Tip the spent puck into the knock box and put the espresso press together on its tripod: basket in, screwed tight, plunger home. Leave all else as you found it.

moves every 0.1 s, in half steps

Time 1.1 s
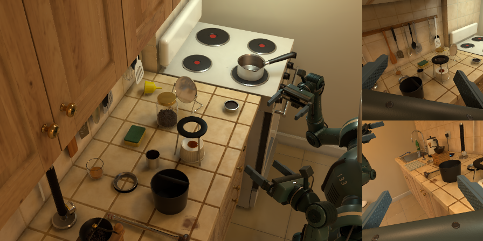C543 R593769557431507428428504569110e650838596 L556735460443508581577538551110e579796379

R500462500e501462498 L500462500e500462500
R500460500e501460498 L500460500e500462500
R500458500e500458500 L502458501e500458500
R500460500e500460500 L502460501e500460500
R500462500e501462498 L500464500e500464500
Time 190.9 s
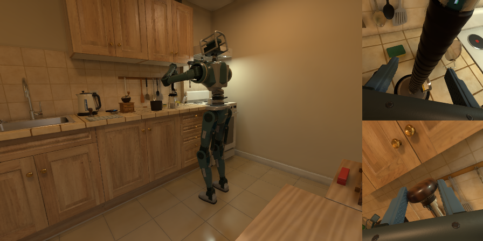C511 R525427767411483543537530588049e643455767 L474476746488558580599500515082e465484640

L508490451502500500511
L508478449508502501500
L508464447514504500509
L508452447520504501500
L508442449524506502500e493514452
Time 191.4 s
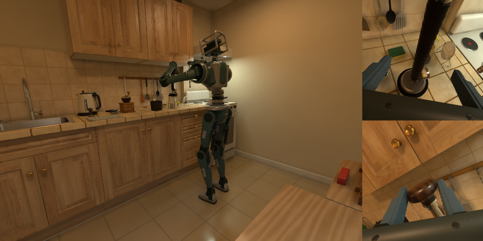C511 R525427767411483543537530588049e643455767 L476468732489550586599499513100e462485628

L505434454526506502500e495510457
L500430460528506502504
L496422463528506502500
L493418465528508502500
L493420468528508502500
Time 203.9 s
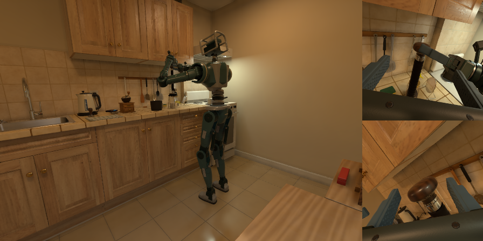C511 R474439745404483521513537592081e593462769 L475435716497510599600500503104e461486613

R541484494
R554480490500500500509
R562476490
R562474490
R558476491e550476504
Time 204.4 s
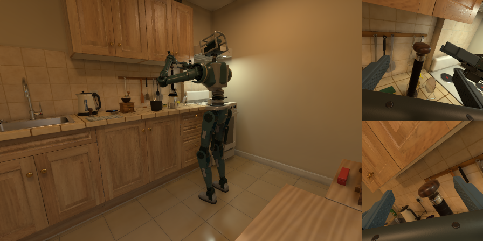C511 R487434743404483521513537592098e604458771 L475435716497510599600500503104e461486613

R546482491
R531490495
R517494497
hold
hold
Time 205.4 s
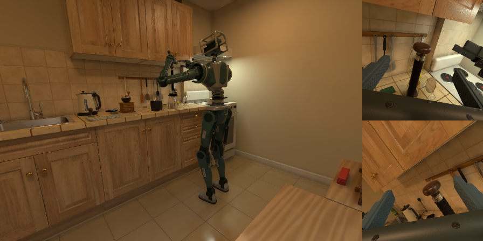C511 R496431742404483521514537592098e611455772 L475435716497510599600500504104e461486613

hold
hold
hold
hold
hold
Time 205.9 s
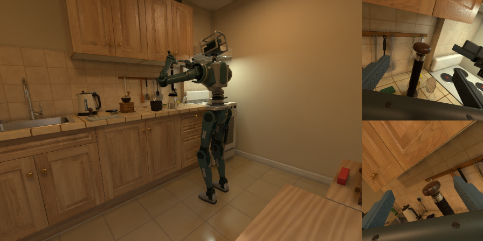C511 R496431742404483521514537592098e611455772 L475435716497510599600500503104e461486613

hold
hold
hold
hold
hold
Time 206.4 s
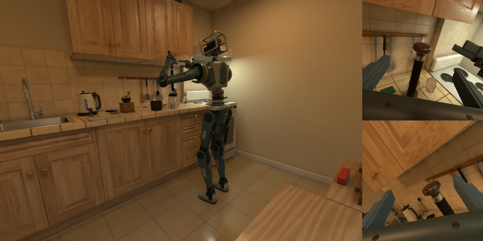C511 R496431742404483521513537592098e611455772 L475435716497510599600500503104e461486613

hold
hold
hold
hold
hold
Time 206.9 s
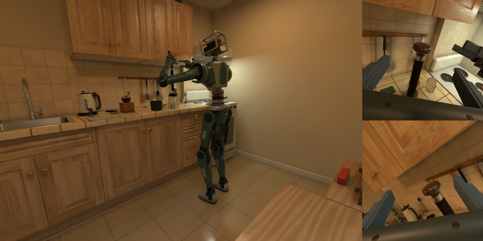C511 R496431742404483521514537592098e611455772 L475435716497510599600500503104e461486613

done
